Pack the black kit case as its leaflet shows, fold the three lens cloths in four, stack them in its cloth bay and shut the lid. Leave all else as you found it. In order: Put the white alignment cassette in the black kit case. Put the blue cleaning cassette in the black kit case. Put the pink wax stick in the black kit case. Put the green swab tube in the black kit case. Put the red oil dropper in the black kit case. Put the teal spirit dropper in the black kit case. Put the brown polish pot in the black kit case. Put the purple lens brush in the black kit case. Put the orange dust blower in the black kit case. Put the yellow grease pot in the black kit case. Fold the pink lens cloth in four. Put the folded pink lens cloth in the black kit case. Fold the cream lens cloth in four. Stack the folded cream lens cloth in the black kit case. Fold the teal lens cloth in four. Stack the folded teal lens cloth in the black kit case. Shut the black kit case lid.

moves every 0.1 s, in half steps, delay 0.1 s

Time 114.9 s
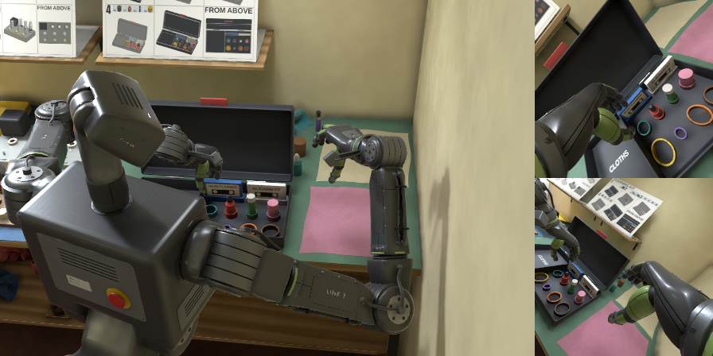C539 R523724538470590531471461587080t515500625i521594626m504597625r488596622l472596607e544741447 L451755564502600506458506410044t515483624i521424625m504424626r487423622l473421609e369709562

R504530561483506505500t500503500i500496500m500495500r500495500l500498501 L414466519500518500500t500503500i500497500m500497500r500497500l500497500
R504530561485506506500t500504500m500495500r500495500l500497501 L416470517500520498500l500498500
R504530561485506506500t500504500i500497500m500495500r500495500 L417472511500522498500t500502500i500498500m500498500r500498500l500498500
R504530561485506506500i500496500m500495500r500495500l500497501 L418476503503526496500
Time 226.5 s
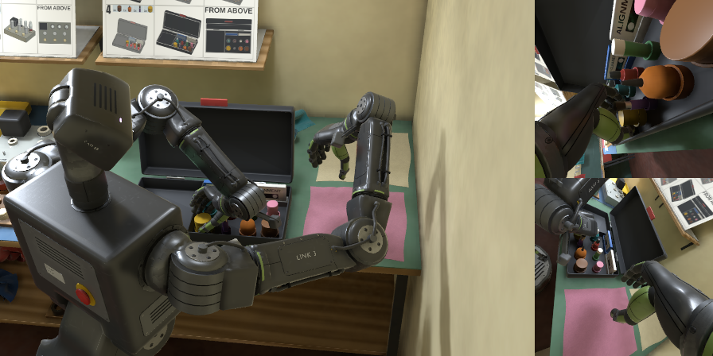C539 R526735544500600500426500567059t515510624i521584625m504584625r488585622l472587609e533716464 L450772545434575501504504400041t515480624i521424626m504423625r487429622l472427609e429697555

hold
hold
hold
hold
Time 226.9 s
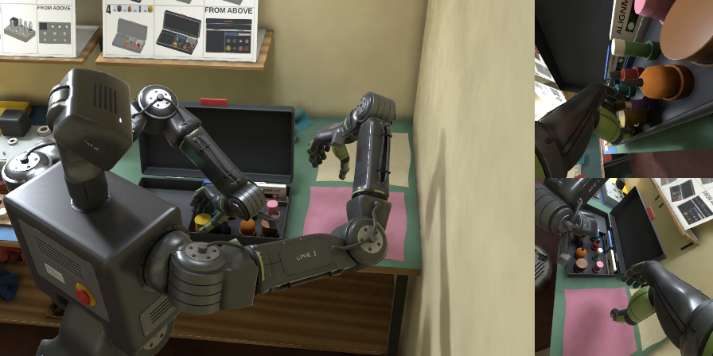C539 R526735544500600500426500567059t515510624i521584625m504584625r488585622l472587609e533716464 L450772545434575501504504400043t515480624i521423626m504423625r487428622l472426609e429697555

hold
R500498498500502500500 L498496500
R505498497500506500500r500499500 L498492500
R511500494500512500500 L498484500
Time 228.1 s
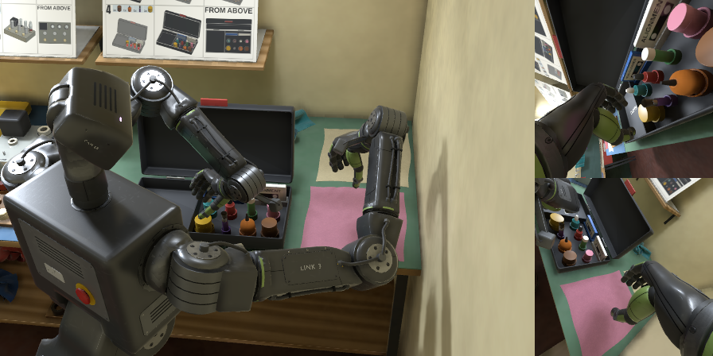C539 R536737539500600500450500587055t515512624i521582625m504583625r488582622l472584609e536719454 L452758544436577502501504400045t515483624i521423626m504423625r487423622l472421609e428684554

R525502486500526500500t500500501i500499500m500500501r500499500l500499500 L550460492495520479500i500499500m500499500l500499500
R525504486500526500500t500499500m500498500 L554462490495522479500
R522506487500524500500t500498500 L556464491496522477500t500501500l500499500
R518510491500524500500 L556470491494522477500
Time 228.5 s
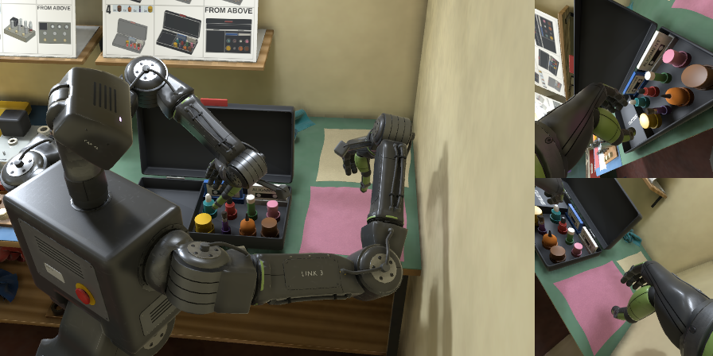C539 R542738536500600500467500594051t515515625i521580625m504582626r488581622l472583609e538719448 L463749542448585508487502401046t515484624i521422626m504422625r487422622l472420609e427677553

R515512492500526500500m500499500r500499500l500499500 L556480493493522479500r500499500
R515514492500526500500 L556492495491522478500e500494498
R515516492500524500500 L558500495491522478500e500498500
R515516492500524498500 L558504495491524480500
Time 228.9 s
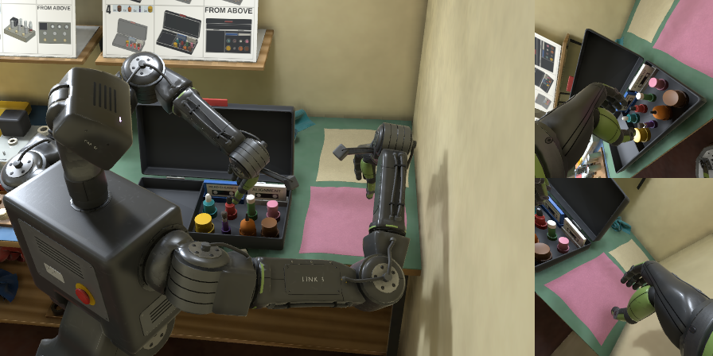C539 R547741535500600500486500599052t515514624i521580625m504580625r488581622l472582609e538721444 L476745540464593511471500404047t515484624i521422626m504422625r487421622l472419609e427675552

R513516494500524498500t500501500 L558508495489524480500t500501500i500499500m500499500l500499500
R513516494500524500500 L557508497489522480500
R515516492500526500500 L557508497489522480500
R515516492500526500500 L558510495489524478500
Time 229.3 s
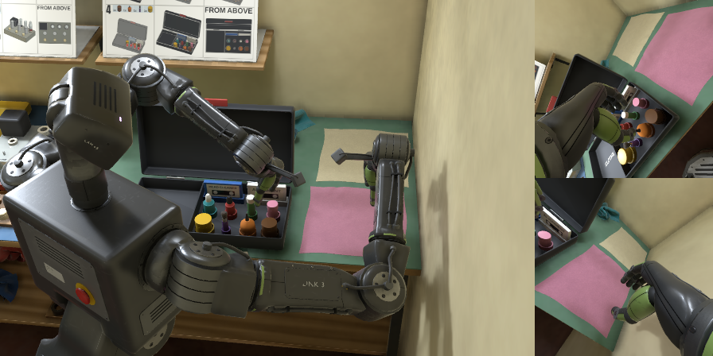C539 R550745533500600500504500600051t515514624i521580625m504580625r488581622l472582609e538723440 L490747540479597508455498411049t514485624i521421626m504421625r487421622l472419609e427677553

R513516492500524500500t500501500 L555508497489524478500r501499500
R511512494500522500500t500500501i500499500m500499500 L549508498491520482500
R511510496500518500500t500499500 L543506499492518485500r500499500e499514504
R509506495500514500500t500499500 L531504497494512489500
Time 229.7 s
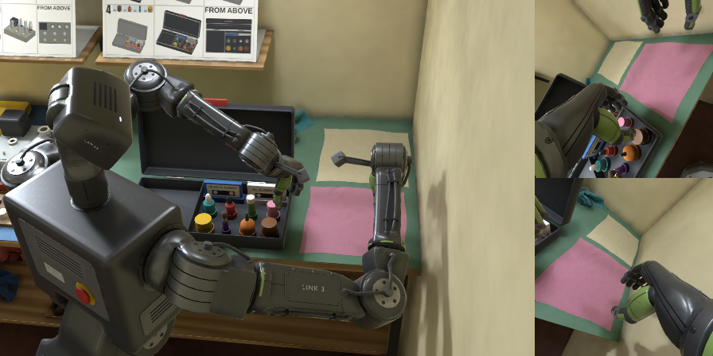C539 R554749532500600500522500598050t515515624i521580625m504580625r488581622l472582609e538724438 L503749539494600503440499420049t514485624i521421626m504421625r488420622l472419609e426682555

R505504497500508500500 L518500499495508491500
R498500498500504498500
hold
Rt500501500
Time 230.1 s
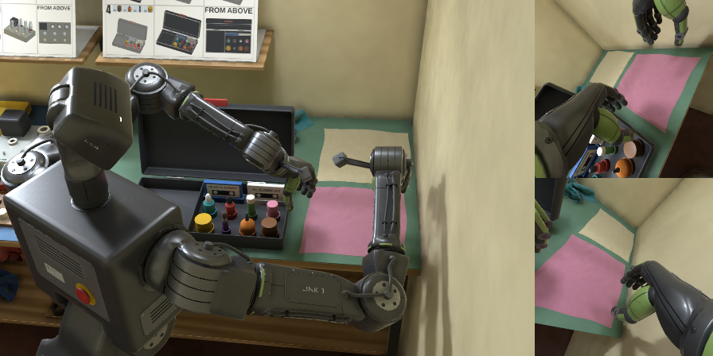C539 R556750531500600500529500596051t515514624i521579625m504579625r488581622l472582609e538725437 L509750538500600500435500424049t514485624i521421626m504421625r487420622l472419609e426683555

hold
B501500501
B508500505
B520500513
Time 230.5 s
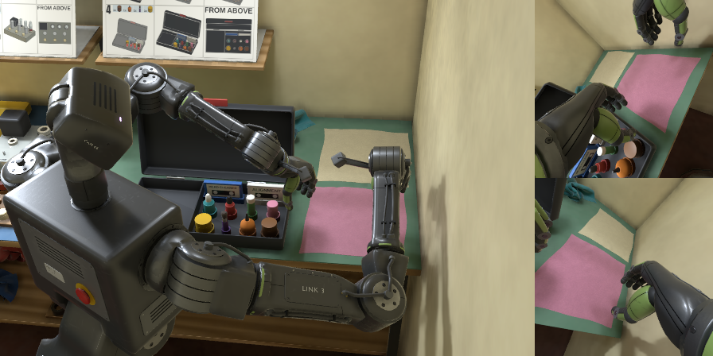C539 R555750531500600500529500596050t515514624i521579625m504579625r488581622l472582609e538725437 L509750539500600500435500424049t514485624i521421626m504421625r487420622l472419609e426683556

B530500519
B531500519
B523500514
R497496495500500500500
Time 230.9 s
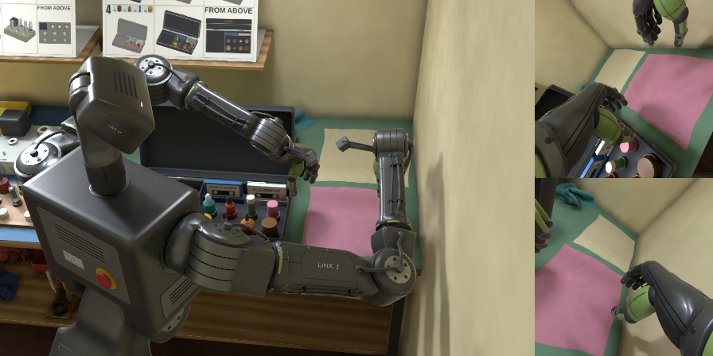C539 R559751549500600499524500597050t515514624i521579625m504579625r488580622l472582609e545725452 L512751554500600500439499421049t514485624i521421626m504421625r487420622l472418609e428683565

hold
hold
R495494495
hold
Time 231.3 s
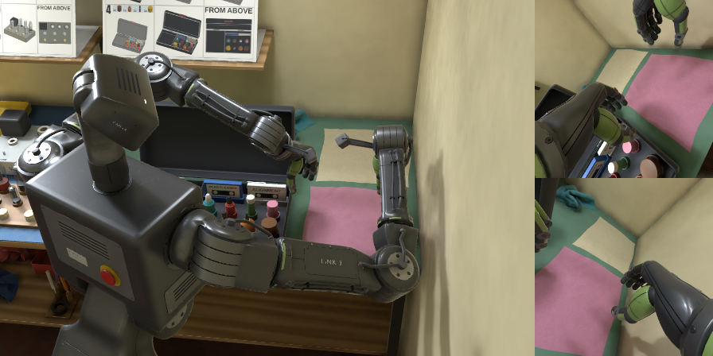C539 R558749548501600500523499597050t515514624i521579625m504579625r488580622l472582609e546725454 L510749552500600501439501421049t514485624i521421626m504421625r487420622l472418609e428683567

hold
hold
hold
hold
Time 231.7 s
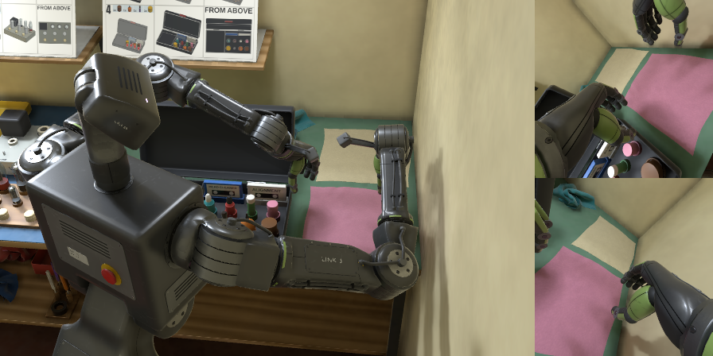C539 R559751550500600500523500597050t515514624i521579625m504579625r488580622l472582609e546725455 L511751555500600500439500421049t514485624i521421626m504421625r487420622l472418609e428683567

hold
R500506500 L502506500
R502516500 L506516503
R507532495 L514532502
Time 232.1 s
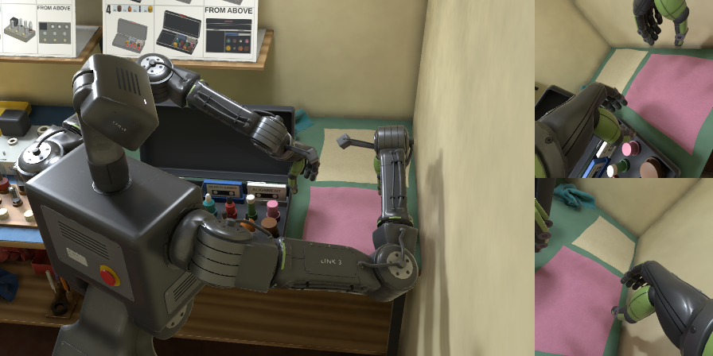C539 R559751549500600500523500597050t515514624i521579625m504579625r488580622l472582609e546725454 L512751554500600500439500421049t514485624i521421626m504421625r487420622l472418609e428684566

R511546492 L520544503e519546493
R516556490 L524554502e519568493
R514560490e497512493 L524558502e518582491
R511558492e494520489 L520556503e514578490
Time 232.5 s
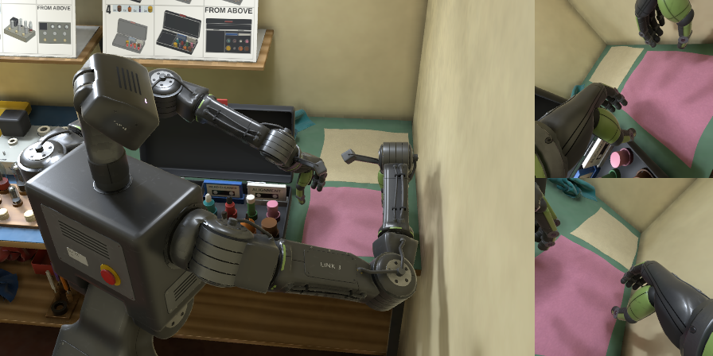C539 R562762548500600500523500597050t515514624i521579625m504579625r488580622l472582609e545729452 L517762555500600500439500421049t514485624i521421626m504421625r487420622l472418609e432693565

R507548495 L514548502e510566487
R501540496 L506540499500502498500e501558492
R498532498 L500534500e499548494
R496530499 L496530501e499542494
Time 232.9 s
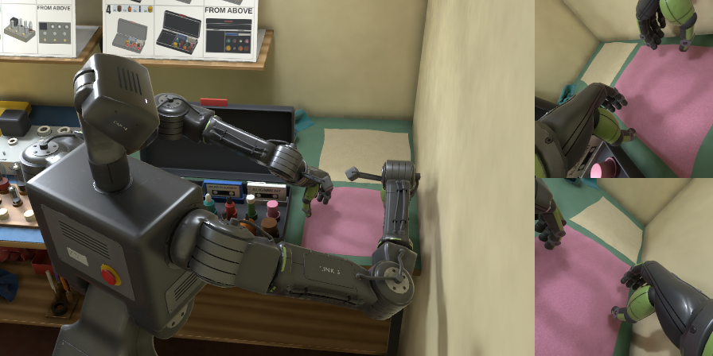C539 R564773547500600500523500597050t515514624i521579625m504579625r488580622l472582609e544732450 L520772555500600500438500421049t514485624i521421626m504421625r487420622l472418609e433707563

R498524500 L498522500e497536493
R498516500 L498516500e499528494
R498508500 L498510500e501520494
hold
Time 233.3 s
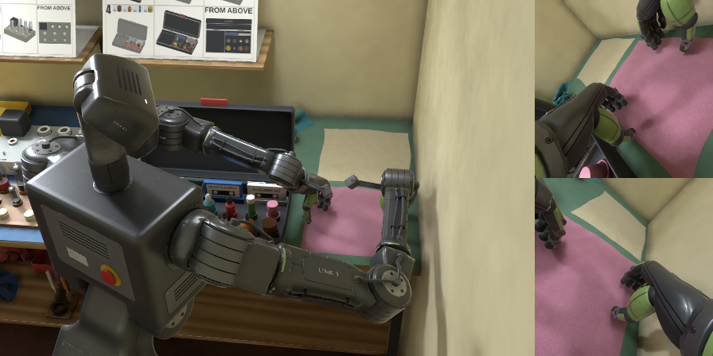C539 R564778547500600500523500597050t515514624i521579625m504579625r488580622l472582609e543734449 L520777555500600500438500421049t514485624i521421626m504421625r487420622l472418609e433715562

L496500499
hold
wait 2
R498500500 L498500500
R498502500 L498502500
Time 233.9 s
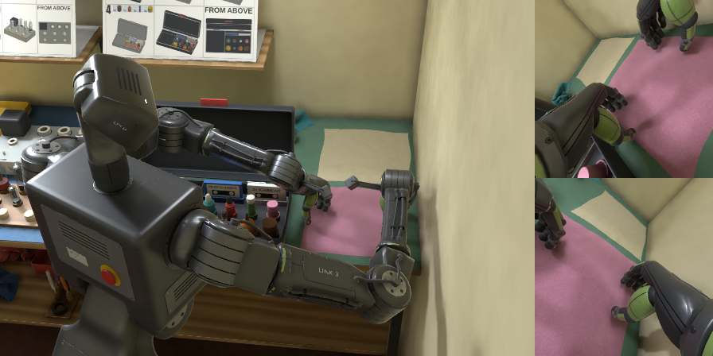C539 R564778547500600500523500597050t515514624i521579625m504579625r488580622l472582609e543734450 L520778555500600500438500421049t514485624i521421626m504421625r487420622l472418609e432716562

R496504499 L496504497
R496504499 L496504497
R498504500 L498504500
R498504500500502500500 L498504500
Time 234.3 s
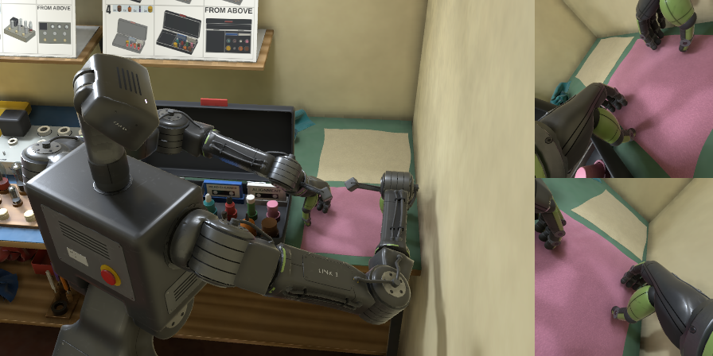C539 R564779547500600500523500597050t515514624i521579625m504579625r488580622l472582609e542735450 L520779555500600500438500421049t514485624i521421626m504421625r487420622l472418609e432717562

R498504500 L496506499
R498504500
R498504500 Li499498499
R498504500 Lm501499500
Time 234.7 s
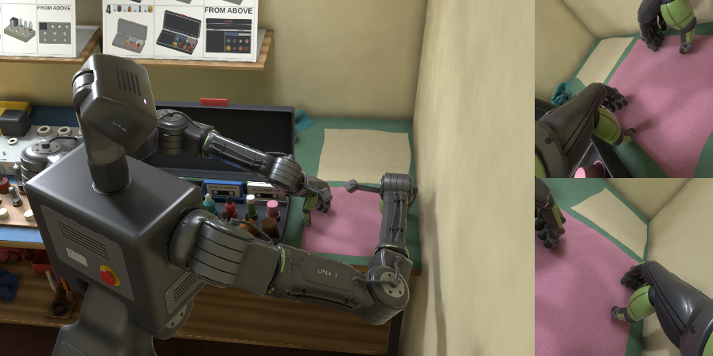C539 R564781547500600500524500597050t515514624i521579625m504579625r488580622l472582609e542735450 L520779555501600500438501421048t514485624i521422625m504422625r487420622l472418609e432717562

R498506500 Li499498500m501498500
Rr500496500l500496500 Lm500499501r500504500l500503500
Rt501508499i500496500m500498500r500493500l500494500 Lt501493499i500504500m500501500r500506500l500505500
Rt501516498i500492500m500496500 L498506500t501485499i500508500m500504500
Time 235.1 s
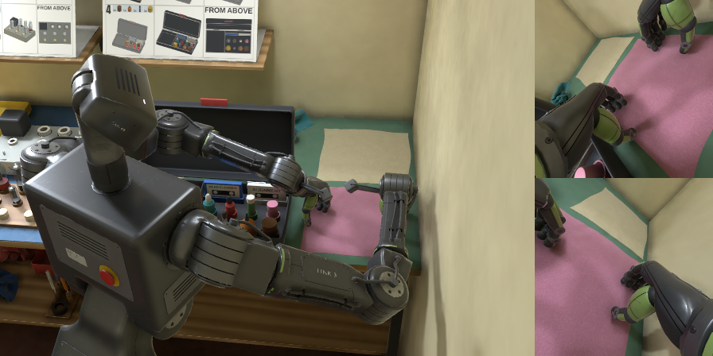C539 R564781547500600500524500597050t515514624i521579625m504579625r488579622l472580609e542736450 L520779555501600500439501421049t515485624i520420625m504421625r487422622l472420609e432717562

Rt502523496i500490499m500494499l500497500 Lt501479497i500511499m500505500l500503500
Rt502524495i500489498m500492498r500497500l500497500 Lt501480495i500513498m500507499r500502500l500503500
Rt501516496i500491498m500490498r500495500l500495500 Lt501485496i500514498m500507499r500504500l500505500
Rt498490503i500503501m500500501r500496500 Lt499512503i501498501m500503501r500502500l500501500
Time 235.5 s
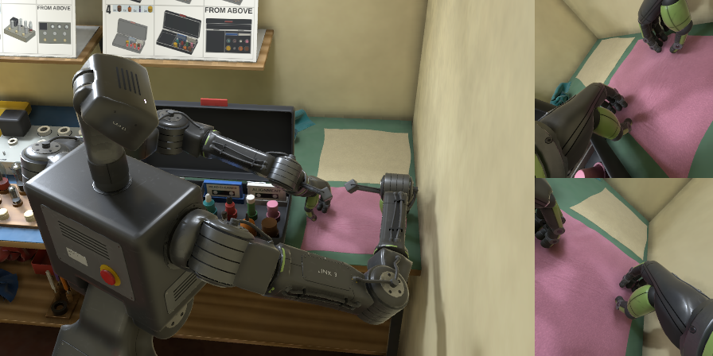C539 R564781548500600500524500597020t517537620i521567624m504575624r488573622l472575609e542736450 L520779556501600501439501421021t516463620i520428624m504426624r487426622l472425609e432717562

R497502493t498483505m500497502r500501500l500501500 Li501500501
R497504493t499488504i500505502m500502502r500498500l500498500 Lt499513504i501498501m500501501r500502500l500501500
Rt500500501i500499500m500500501 Lt500498500i500501500m500501500r500504500l500504500
Rt501508498i500494499m500498499 Lt501489498i500505499m500503499
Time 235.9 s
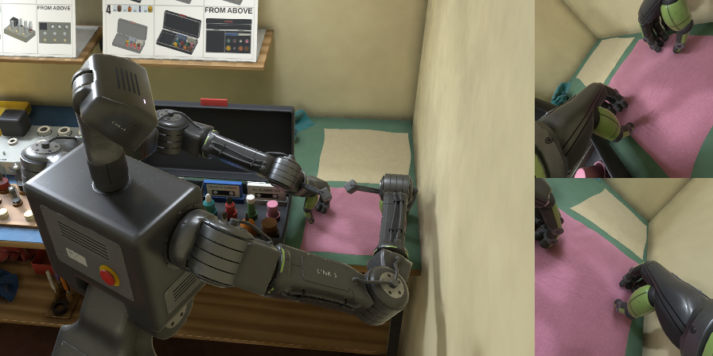C539 R564781547500600501524499597029t515529624i521571625m504574626r488570622l472572609e542736450 L520779556501600501439501421032t515474624i521427625m504428625r487429622l472427609e432717562

Rt501510498i500493499m500497499r500498500l500498500 Lt501483496i500508499m500504499r500502500
Rt501511497i500494499m500496499 Lt501483495i500510498m500505499
Rt501515495i500493498m500493499 Lt502482493i500514497m500506499r500501500l500502500
Ri500493498r500498500l500498500 Lt501489496r500502500
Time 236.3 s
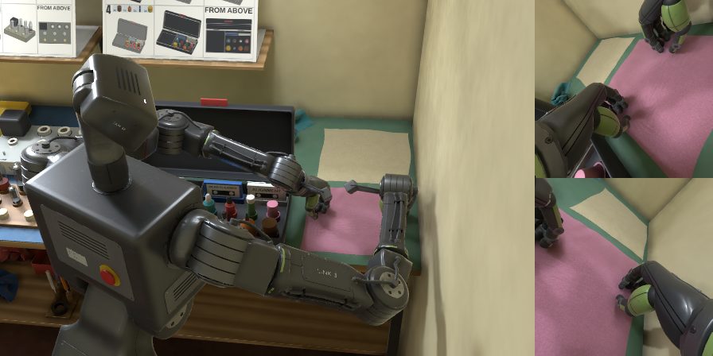C539 R564781548500600501524499597015t516539621i521564624m504574624r488567622l472570609e542736450 L520779556501600501439501421011t516457620i521429625m504432624r487432622l472430609e432717562

R498496498500500500500t500507498 L498496500500500500500t499512505i500499501m500499501r500502500l500502500
Rm500494500r500498500l501498500 L498496500t499508504i500498501m500501500r500503500l501503500
Rt500502500i500498500m500496500r500498500l501497500 Lt500497500i500503500m500504500r500503500l501503500
Rt500503500i500497500m500497500r500497500l500497500 L496498499t501487495i500509498m500506499
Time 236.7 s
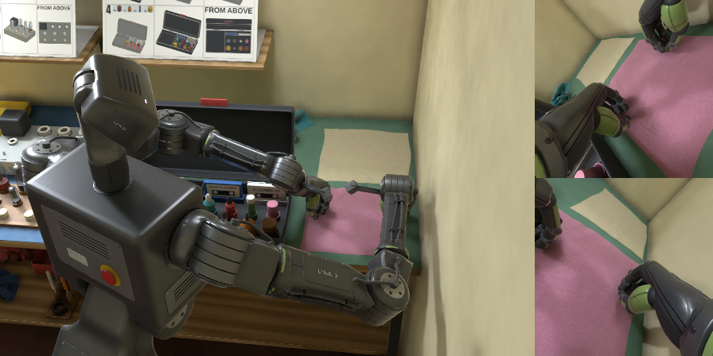C539 R564781547500600501524499597001t517547619i521559623m504568624r488565622l472568609e542736449 L520779556501600501439501421010t516459622i521434624m504434624r487435622l472433609e432717562

Rt500503499i500496499m500497499l500497500 Lt501488495r500502500l500502500
Rt498481505i500507502m500499501r500502500l500502500 Lt498520505i500496502m500498501r500498500l500498500
L498496500i500495502m500496502
R496496499t499479504i500510502m500504501r500506500l500507500 L498494500t499524505i500491501m500492501r500493500l500493500e496512497
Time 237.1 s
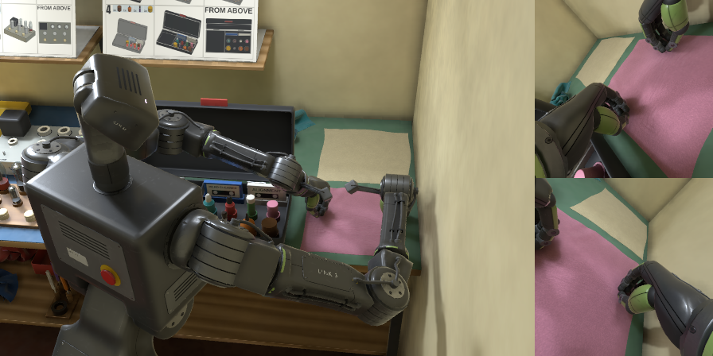C539 R564781547500600501524499597008t515540622i521561624m504565624r488564622l472566609e542736450 L520779556501600501439501421005t516458621i521438624m504437624r487436622l473434609e432717562

R496494499502500498500i500507501m500505501 L496494499502500498500i500492501m500494501e496518497
R496492499t500489501i500507500m500506500r500506500l500506500 L494494497t500508500i500494500m500494500r500494500l500495500e496516497
R496492497502500498500t500489500i500508500m500508500r500508500l500507500 L496494497502500498500t500509500i500492500m500492500r500492500l500492500e496512497
Rt500493500i500506500m500506500 L496494497502500498500t500506500i500495500m500494500r500494500l500494500e499512496
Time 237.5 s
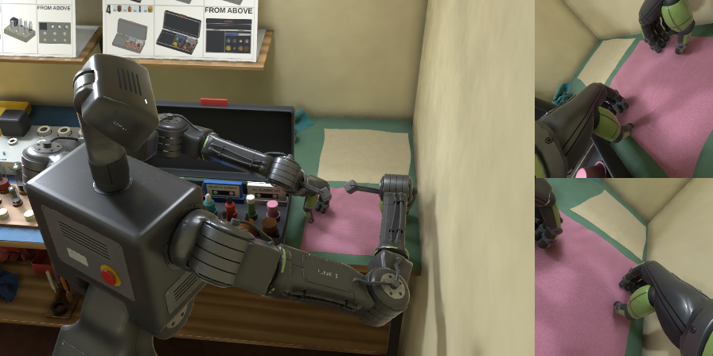C539 R564780547501600502524498597033t515523624i521571625m504571625r488571622l472573609e542736449 L520778556502600502439502421032t515477624i521429625m504430625r487429622l473427609e431720562

R496496499502500500500t500493500i500507500m500508500r500508500l500508500 Lt500508500i500492500m500492500r500493500l500492500
Rm500505500 Li500495500
L496498499r500497500
Lm500499500
